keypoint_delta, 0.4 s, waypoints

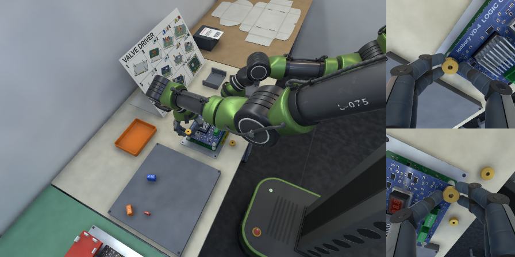R 118 717 595, 0 100 0, 100 0 4, 18, tips 0 -19 146, 12 16 147, -12 16 147. L -52 717 505, 0 100 0, 100 0 7, 19, tips 0 20 146, 12 -16 147, -12 -16 147. Base. Camera 766, -4 81 58, 100 5 0

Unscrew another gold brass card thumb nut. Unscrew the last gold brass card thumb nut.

R501501499524499486475499513t500519492i500488495m500489495 L499501502474499511526499485t500480492i500513495m500512494 B500500500
